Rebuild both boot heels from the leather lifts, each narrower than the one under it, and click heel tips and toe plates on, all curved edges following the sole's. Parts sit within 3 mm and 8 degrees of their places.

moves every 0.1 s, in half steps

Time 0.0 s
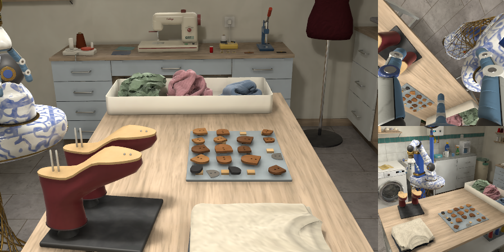C521 R376575531501600500466500594142t500418647i571541647m429541647e311513581

hold
R500494500
R500480500e500482500
R500464500e500464500
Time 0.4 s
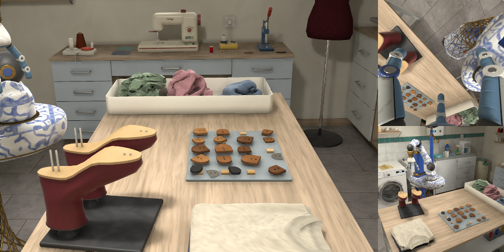C521 R375571531501600500466500594142t500418647i571541647m429541647e311511581

R500456500e500456500
R500454500e500458500
R500460500e500458500
R500474500e500466500
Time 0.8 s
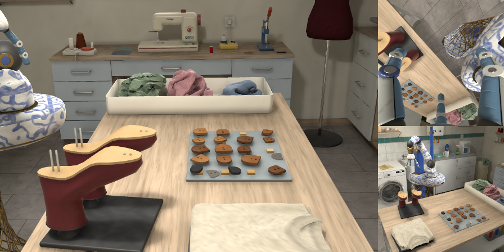C521 R375562531501600500466500594142t500418647i571541647m429541647e311502581

hold
hold
hold
hold
hold
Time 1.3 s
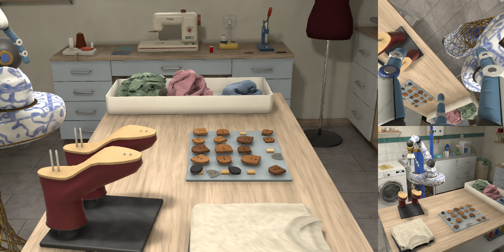C521 R375562531501600500466500594142t500418647i571541647m429541647e311500581

B501500499
B506501495
B513501490
B521501484
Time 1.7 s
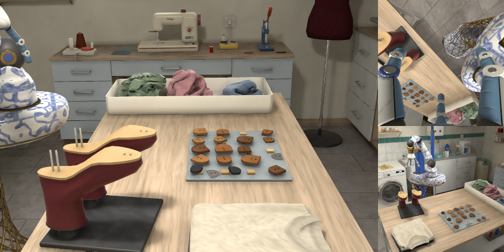C521 R377562532501600500468500595142t500418647i571541647m429541647e314500583

B529502478
R503500501 B535503473
B540503469
B544502465
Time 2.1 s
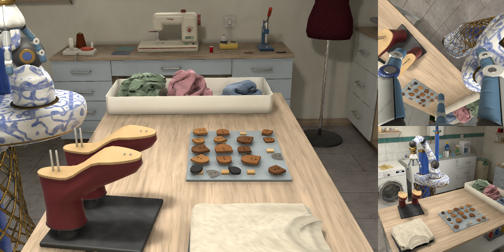C521 R386562535501600500477500597142t500418647i571541647m429541647e326500591

B548502463
B550503461
B550503461
B549503462
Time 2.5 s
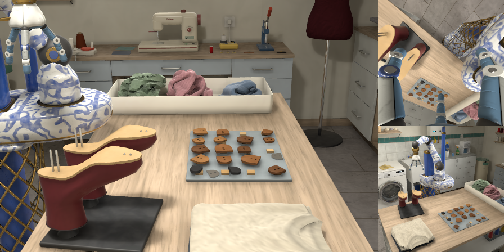C521 R397562537501600500487500599142t500418647i571541647m429541647e345500600

B547503463
B544503466
B540502470
B534502474
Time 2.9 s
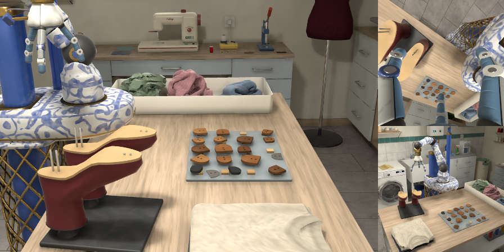C521 R408562538501600500498500600142t500418647i571541647m429541647e363500606

B527502478
B520502484
B513501491
hold
